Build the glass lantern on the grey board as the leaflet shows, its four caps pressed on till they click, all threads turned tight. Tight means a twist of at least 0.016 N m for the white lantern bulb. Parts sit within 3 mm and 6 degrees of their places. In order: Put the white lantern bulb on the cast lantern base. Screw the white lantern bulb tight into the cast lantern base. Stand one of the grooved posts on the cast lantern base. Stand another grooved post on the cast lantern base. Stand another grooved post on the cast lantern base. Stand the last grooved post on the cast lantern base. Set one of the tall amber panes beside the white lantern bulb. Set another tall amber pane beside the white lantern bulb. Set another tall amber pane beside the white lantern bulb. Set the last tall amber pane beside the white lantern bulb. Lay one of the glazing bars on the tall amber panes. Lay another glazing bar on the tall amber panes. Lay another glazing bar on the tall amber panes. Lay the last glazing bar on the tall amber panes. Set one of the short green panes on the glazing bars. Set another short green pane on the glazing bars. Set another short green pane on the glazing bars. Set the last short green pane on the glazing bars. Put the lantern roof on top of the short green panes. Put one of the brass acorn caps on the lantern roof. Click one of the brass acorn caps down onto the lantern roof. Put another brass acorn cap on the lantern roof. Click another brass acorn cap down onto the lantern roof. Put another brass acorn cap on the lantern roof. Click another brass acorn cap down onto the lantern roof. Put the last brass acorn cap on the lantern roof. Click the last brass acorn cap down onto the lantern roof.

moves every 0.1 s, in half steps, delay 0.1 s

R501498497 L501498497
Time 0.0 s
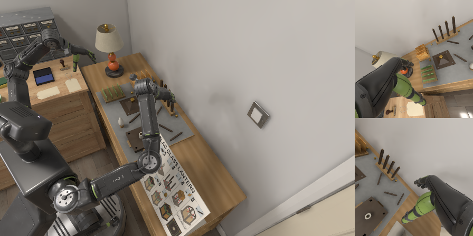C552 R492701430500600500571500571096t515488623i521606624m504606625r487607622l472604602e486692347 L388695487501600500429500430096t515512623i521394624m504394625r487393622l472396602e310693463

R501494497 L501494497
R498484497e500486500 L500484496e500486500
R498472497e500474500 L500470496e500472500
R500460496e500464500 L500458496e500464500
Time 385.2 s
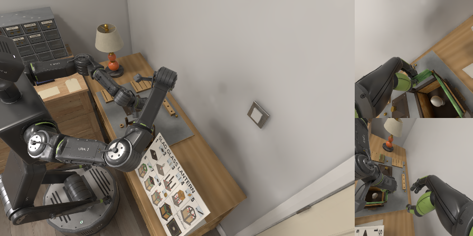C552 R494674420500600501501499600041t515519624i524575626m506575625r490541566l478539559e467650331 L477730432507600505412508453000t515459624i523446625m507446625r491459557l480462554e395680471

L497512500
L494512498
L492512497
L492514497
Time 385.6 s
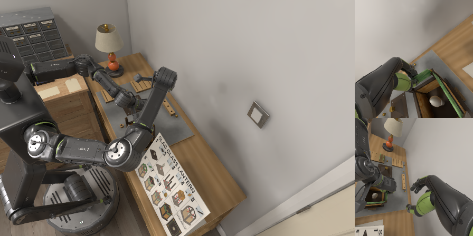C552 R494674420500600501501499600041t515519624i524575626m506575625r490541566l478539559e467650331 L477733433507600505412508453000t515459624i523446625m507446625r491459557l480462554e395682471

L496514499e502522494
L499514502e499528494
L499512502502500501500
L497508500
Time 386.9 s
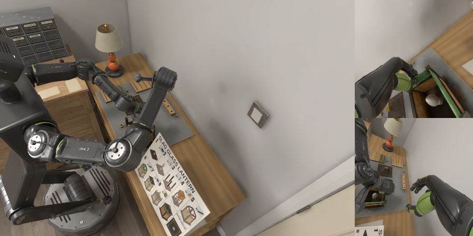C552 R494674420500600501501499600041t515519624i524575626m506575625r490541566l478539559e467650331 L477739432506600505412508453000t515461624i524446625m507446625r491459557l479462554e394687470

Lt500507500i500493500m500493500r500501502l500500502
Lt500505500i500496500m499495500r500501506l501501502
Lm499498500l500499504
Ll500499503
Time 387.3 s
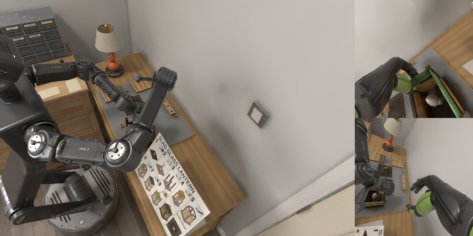C552 R494674420500600501501499600041t515519624i524575626m506575625r490541566l478539559e467650331 L477739432506600505412508453013t515467624i524439625m507439625r491460560l479462555e394687470

Lr499500502l500499503
Lr499500502
hold
Lr500500502l500500501
L497496500
L497482500
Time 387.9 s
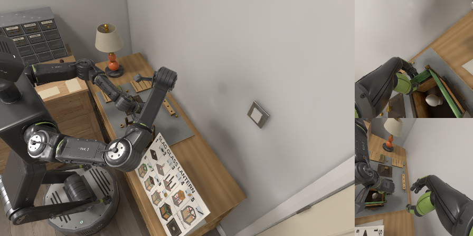C552 R494674420500600501501499600041t515519624i524575626m506575625r490541566l478539559e467650331 L477739432506600505412508453013t515467624i524439625m506439625r490460565l479461559e394687470

L497462500
L496444499
L492438504
L479452522
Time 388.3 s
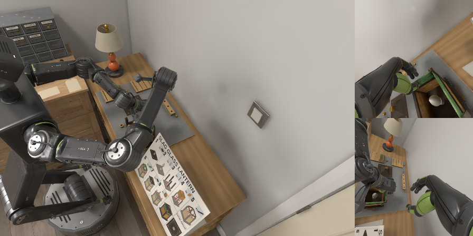C552 R494674420500600501501499600041t515519624i524575626m506575625r490541566l478539559e467650331 L477732432506600505412508453013t515467624i524439625m506439625r490460566l478461560e395684471

L465472546498500499500e473486549
L446486570e456492569
L433494585e442498579
L428498591499500502500e428504581
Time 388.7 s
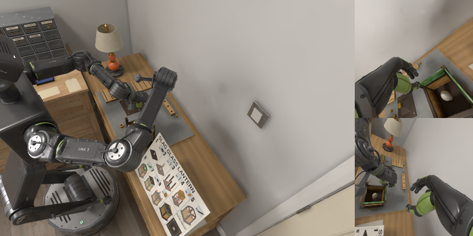C552 R494674420500600501501499600041t515519624i524575626m506575625r490541566l478539559e467650331 L470725442507600505412508453013t515467624i524439625m506439625r490460566l478461560e388680482

L428502591e424506573
L429504590e418504567
L428510588499498502500e412504562
L428510591e407504555
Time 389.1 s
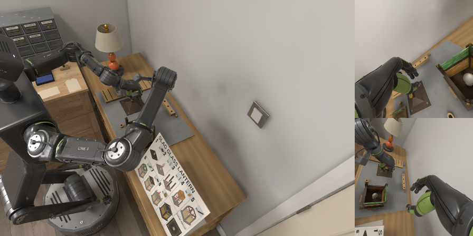C552 R494674420500600501501499600041t515519624i524575626m506575625r490541566l478539559e467650330 L455726462507600505412508453013t515467624i524439625m506439625r490460566l478461560e371681499

L428514591e398504550
L428518591
L426522590497500500500
L428524588
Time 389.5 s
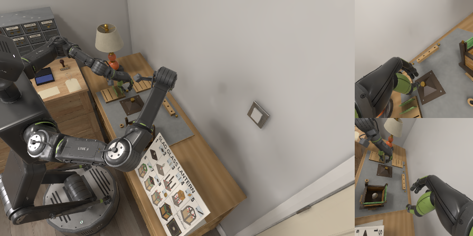C552 R494674420500600501501499600041t515519624i524575626m506575625r490541566l478539559e467650330 L439729482507600504413508452013t515467624i524439625m506439625r490460566l478461560e349682510

L430530588
L432536586e409504507
L434542583e416502502
L436552580500498500500e426506497
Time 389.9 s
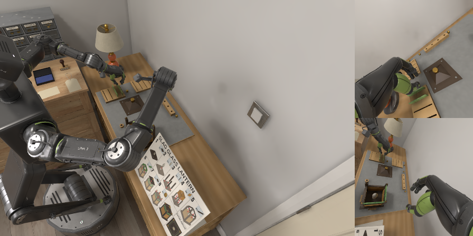C552 R494674420500600501501499600041t515519624i524575626m506575625r490541566l478539559e467650330 L426735499507600503413507452013t515467624i524439625m506439625r490460566l478461560e326684513

L441562573
L450574560
L463580545500500500500
L479564522
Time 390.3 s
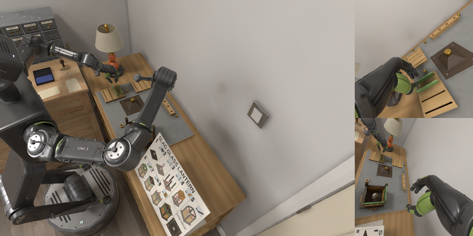C552 R494674420500600501501499600041t515519624i524575626m506575625r490541566l478539559e467650331 L412750518507600503413507451013t515467624i524439625m506439625r490460566l478461560e312687512

L491544509
L497520500
hold
L500498497
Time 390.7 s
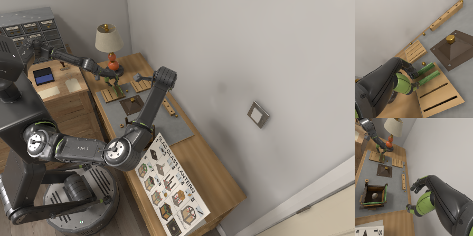C552 R494674420500600501501499600041t515519624i524575626m506575625r490541566l478539559e467650331 L409761521507600502413507451013t515467624i524439625m506439625r490460566l478461560e311690511

hold
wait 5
L500498497
hold
L500498497
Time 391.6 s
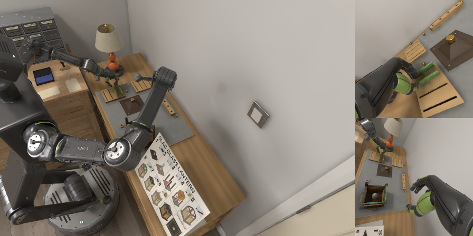C552 R494674420500600501501499600041t515519624i524575626m506575625r490541566l478539559e467650331 L410761521507600503413507451013t515467624i524439625m506439625r490460566l478461560e312691511

hold
hold
L501502491
L505508482
L508520479
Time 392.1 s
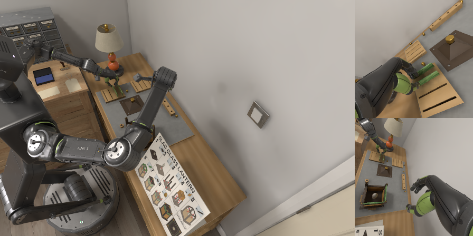C552 R494674420500600501501499600041t515519624i524575626m506575625r490541566l478539559e467650331 L410761520507600502413507451013t515467624i524439625m506439625r490460566l478461560e312691511

L507528483
L504528488
L500520493
L497510498
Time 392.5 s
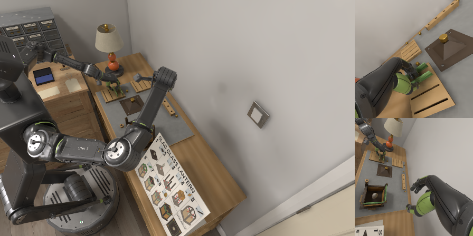C552 R494674420500600501501499600041t515519624i524575626m506575625r490541566l478539559e467650331 L412767517507600502413507451013t515467624i524439625m506439625r490460566l478461560e315695511

hold
hold
Lt500495500i500504500m500505500
hold
Lt500495500i500505500m500505500
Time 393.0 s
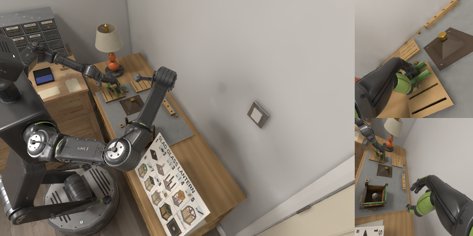C552 R494674420500600501501499600041t515519624i524575626m506575625r490541566l478539559e467650331 L412768516507600502413507451012t515467624i524440625m506440625r490460566l478461560e315695511

Lt500496500i500505500m500505500
Lt500496500i500505500m500505500
Lt500496500i500505500m500505500
Lt500496498i500501499m500501499
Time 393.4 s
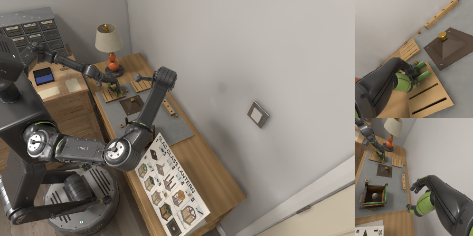C552 R494674420500600501501499600041t515519624i524575626m506575625r490541566l478539559e467650331 L412768516507600502413507451001t515462625i524446626m506446626r490460566l478461560e315695511

L498500499t501489496i499504498m499504497r500499498l501500498
Lt502483493i498506497m499506496r500500497l501500497
Li498507497m499507496
Lt502484494i498508497m500508496r500500497l501500497
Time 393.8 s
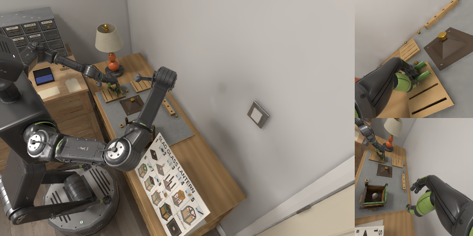C552 R494674420500600501501499600041t515519624i524575626m506575625r490541566l478539559e467650331 L412768516507600502413507451000t515460624i524446625m506446625r490460564l479461558e315695511

Lr500500497
Ll500500498
Lr500500497l500500498
hold
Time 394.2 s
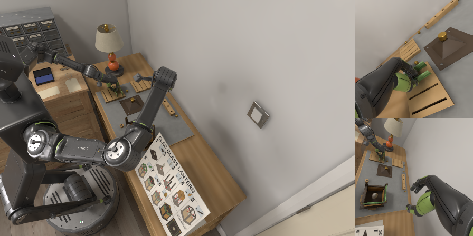C552 R494674420500600501501499600041t515519624i524575626m506575625r490541566l478539559e467650331 L412768517507600502413507451000t515460624i524447625m507447625r490460560l479461555e315695511

Lr500499497l500499498
hold
Ll501501501
Ll501501501
Ll501501501
Ll501501501
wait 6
L498492499
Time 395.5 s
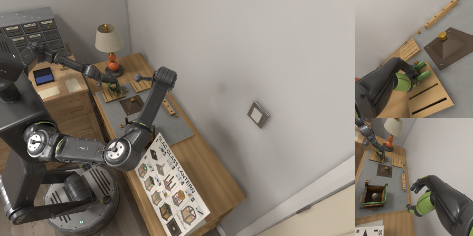C552 R494674420500600501501499600041t515519624i524575626m506575625r490541566l478539559e467650331 L412768516507600502413507451000t515460624i524447625m507447625r490459558l479462554e315695511

L498486499
L500482500e502486504
L498474499
L501450496
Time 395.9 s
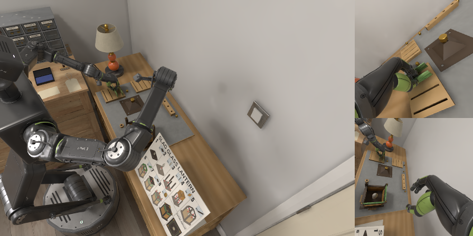C552 R494674420500600501501499600041t515519624i524575626m506575625r490541566l478539559e467650331 L412766517507600502413507451000t515460624i524447625m507447625r490459558l479462554e315694511

L505424489
L511406471
L518402454
L528408436e533470509
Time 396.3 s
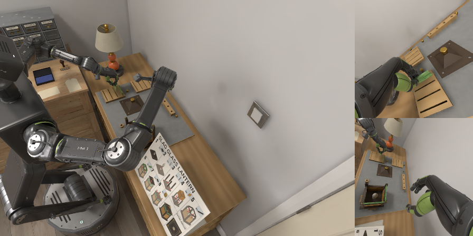C552 R494674420500600501501499600041t515519624i524575626m506575625r490541566l478539559e467650331 L413749512507600503413507451000t515460624i524447625m507447625r490459558l479462554e314688512

L534420421
L538432412
L540442406
L540452401
